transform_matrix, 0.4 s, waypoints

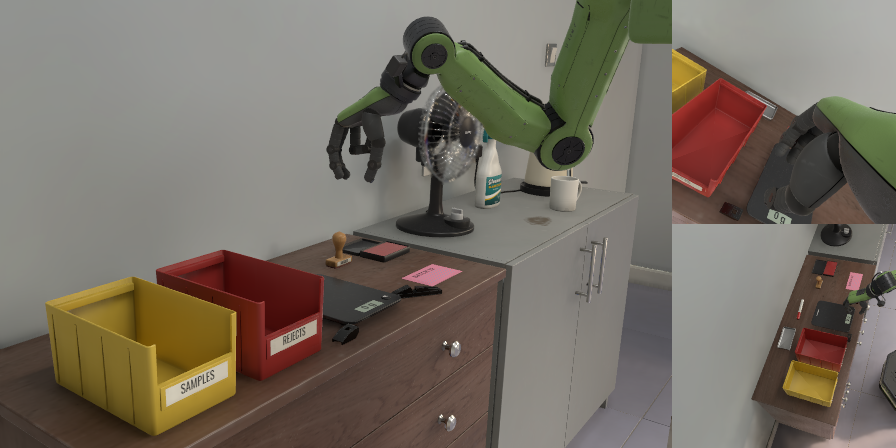R 429 -282 286, 6 10 -99, 72 -69 -2, 36, tips 15 22 124, 24 73 125, 6 72 125, -10 40 66. Camera 589 785 484, -12 -96 -25, -99 12 1
matrix: 0.688 0.723 0.060 0.429 0.717 -0.690 0.098 -0.282 0.113 -0.024 -0.993 0.286; gripper: 0.036; thumb: 0.015 0.022 0.124; index: 0.024 0.073 0.125; middle: 0.006 0.072 0.125; ring: -0.010 0.040 0.066

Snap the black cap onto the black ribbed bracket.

matrix: 0.688 0.723 0.061 0.429 0.717 -0.691 0.097 -0.282 0.112 -0.024 -0.993 0.180; thumb: 0.015 0.021 0.124; index: 0.024 0.072 0.125; middle: 0.006 0.073 0.125; ring: -0.010 0.040 0.065
